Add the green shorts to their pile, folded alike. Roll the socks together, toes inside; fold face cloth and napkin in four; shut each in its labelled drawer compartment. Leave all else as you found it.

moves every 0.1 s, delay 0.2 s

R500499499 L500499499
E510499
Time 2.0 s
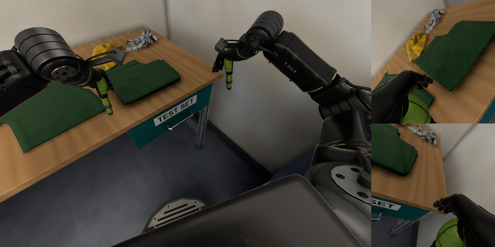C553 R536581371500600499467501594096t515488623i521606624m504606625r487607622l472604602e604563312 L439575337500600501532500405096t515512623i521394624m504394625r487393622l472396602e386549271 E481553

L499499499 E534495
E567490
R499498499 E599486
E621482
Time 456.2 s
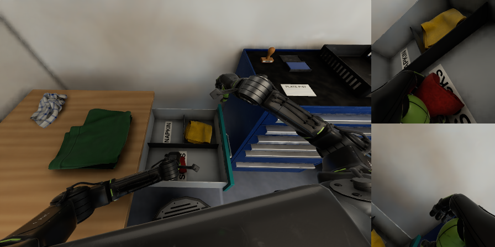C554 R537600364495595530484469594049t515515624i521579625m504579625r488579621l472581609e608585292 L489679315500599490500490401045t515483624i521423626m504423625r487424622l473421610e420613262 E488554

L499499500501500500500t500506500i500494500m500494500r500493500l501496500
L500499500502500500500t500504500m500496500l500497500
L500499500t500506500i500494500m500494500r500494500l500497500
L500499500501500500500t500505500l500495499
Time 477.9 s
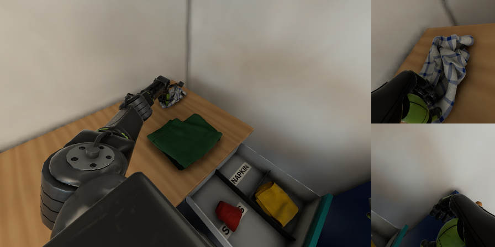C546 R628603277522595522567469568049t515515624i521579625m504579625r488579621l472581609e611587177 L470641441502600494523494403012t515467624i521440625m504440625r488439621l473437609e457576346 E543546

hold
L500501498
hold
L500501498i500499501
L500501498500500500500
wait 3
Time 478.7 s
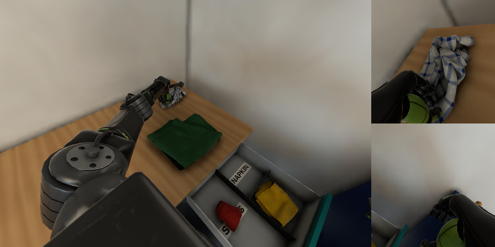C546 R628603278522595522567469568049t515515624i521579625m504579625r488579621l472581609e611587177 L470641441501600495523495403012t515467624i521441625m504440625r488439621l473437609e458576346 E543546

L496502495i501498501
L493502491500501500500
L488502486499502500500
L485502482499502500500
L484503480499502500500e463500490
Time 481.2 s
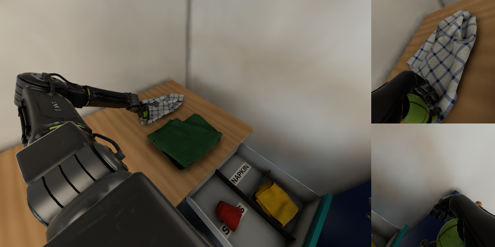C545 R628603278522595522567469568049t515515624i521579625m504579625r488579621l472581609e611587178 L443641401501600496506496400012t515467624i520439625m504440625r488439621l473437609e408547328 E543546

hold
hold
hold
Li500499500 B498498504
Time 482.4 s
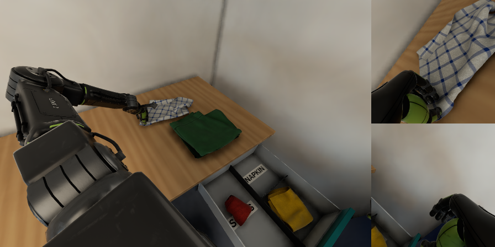C546 R628602277522595522567469568049t515515624i521579625m504579625r488579621l472581609e610587176 L443641399501600495506495400012t515467624i521440625m504440625r488439621l473437609e411544333 E543546

B475473560
Li499499500 B479478550
Li499500500 B485484537
B491491522
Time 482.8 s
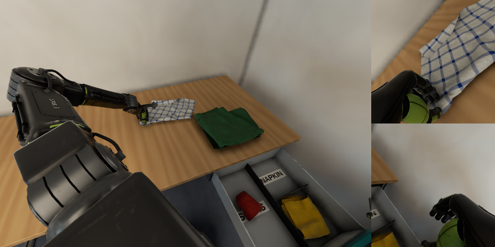C545 R628602278522595522567469568049t515515624i521579625m504579625r488579621l472581609e610587178 L443641399501600495506495400013t515467624i522438626m504440625r488439621l473437609e410544332 E543546

Li500501500
hold
hold
hold
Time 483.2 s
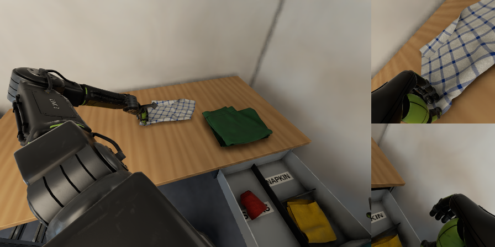C545 R628602278522595522567469568049t515515624i521579625m504579625r488579621l472581609e611588179 L442641399501600495506495400012t515467624i521440625m504440625r488439621l473437609e408545329 E543546

hold
L500496498501500500500t500501500i500493502m500497501r500498500l500499500
L499492498503501500500t500503500i500490502m499495501r500496500l500496500
L499483498505501501500i500493500
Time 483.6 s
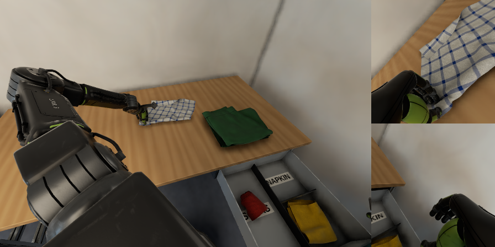C545 R628602278522595522567469568049t515515624i521579625m504579625r488579621l472581609e611587178 L442641399501600495506495400011t515467624i521442625m504440625r488439621l473437609e408544328 E543546

L500475497507501501500t500504500i500497499m500496500r500496500l500496500
L500474499511502500500i500500499
L500476500513503500500t501504500i500499500m500497500r500497500l500497500
L500475503513503500500m500498500
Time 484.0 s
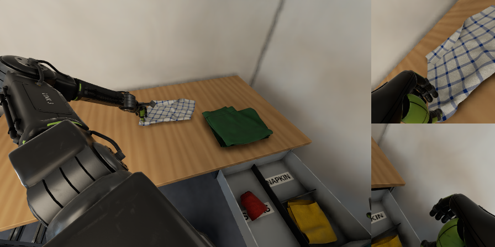C546 R628602278522595521567470568049t515515624i521579625m504579625r488579621l472581609e611587177 L442635398500600502505502400021t514470624i521434626m504435626r488435621l473433609e408537326 E543546

L500473505513502500500t500503500i500497500m500498500r500497500l500497500
L500473506512502500500t500502500i500498500
L500474506510502500500t500502500i500498500m500498500r500498500l500498500
L501480504508502500500
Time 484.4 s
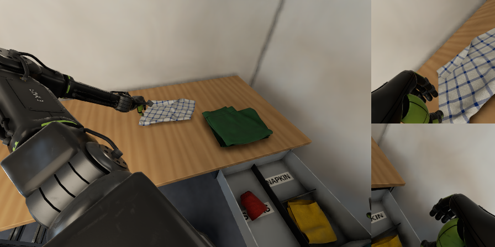C546 R628602278522595522567469568049t515515624i521579625m504579625r488579621l472581609e611587177 L442623401500597524500524403027t515474624i521432625m504432625r488432621l473430609e405532322 E543546

L500486502505501500500
L500493500502501500500
L500497500501500500500
hold
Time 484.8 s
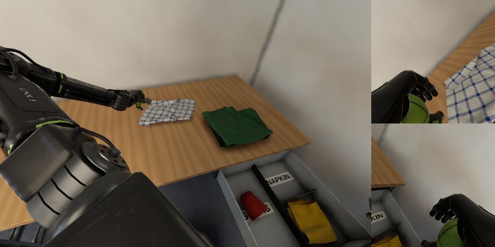C546 R628602278522595522567469568049t515515624i521579625m504579625r488579621l472581609e611587178 L442615404501594534498534406030t515476624i521431625m504431625r488430621l473429609e404529319 E543546

hold
hold
L502498499 B500500501
L503499499500501500500 B501500503
L505499499 B502501504
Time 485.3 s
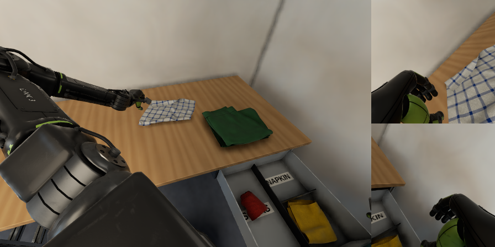C546 R628602278522595522567469568049t515515624i521579625m504579625r488579621l472581609e611587177 L442615404501594534498534406030t515476624i521431625m504430625r488430621l473429609e404529319 E543546

L507499499500501500500 B502501506
L509499499500502500500 B502501507
L511499500500502500500 B502501509
L513498500500502500500 B503502511
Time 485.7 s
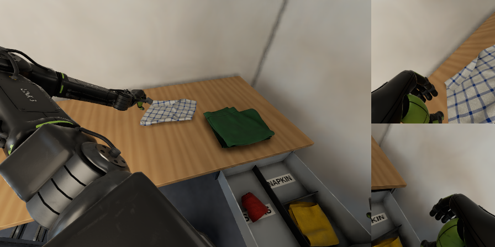C546 R628602278522595522567469568049t515515624i521579625m504579625r488579621l472581609e611587177 L444615404501594534497534406030t515476624i521431625m504430625r488430621l473429609e404529320 E543546

L514498499500503500500 B504502513
L516499499501503500500 B504502514
L518500499500503500500 B504502515
L519498499500503500500 B505503516
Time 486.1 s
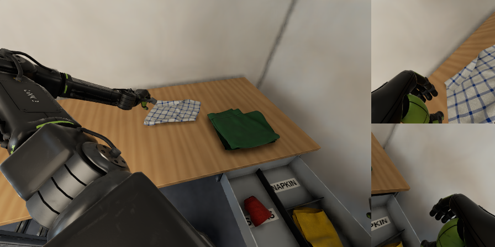C545 R628602278522595522567469568049t515515624i521579625m504579625r488579621l472581609e611587177 L450615404503594534493534406030t515476624i521431625m504430625r488430621l473429609e405531321 E543546

L519498498500504500500 B506503517
L521499498500504500500 B506503518
L523499498500504500500 B506503520
L524499497500504500500 B506503521
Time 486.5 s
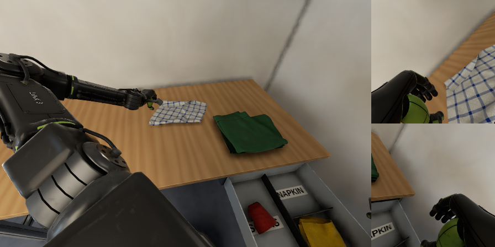C546 R628602278522595522567469568049t515515624i521579625m504579625r488579621l472581609e611587176 L459615404504594534488534407030t515476624i521431625m504430625r488430621l473429609e406535323 E543546

L524498497501504500500 B506503521
L525499496501505500500 B506503522
L526499496500505500500 B507504523
L526498496500504499500 B507504523
